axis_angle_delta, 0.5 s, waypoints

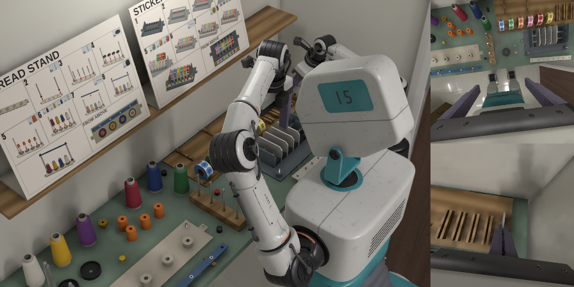R 602 -597 51, 47 0 -88, 0 -100 0, 3. L 304 -26 345, 0 0 -100, 0 -100 0, 128. Base. Camera -378 977 1382, 49 -57 -66, -77 -64 -2

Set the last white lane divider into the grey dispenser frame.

right position: -2.1 3.7 4.6; gripper: 0.0
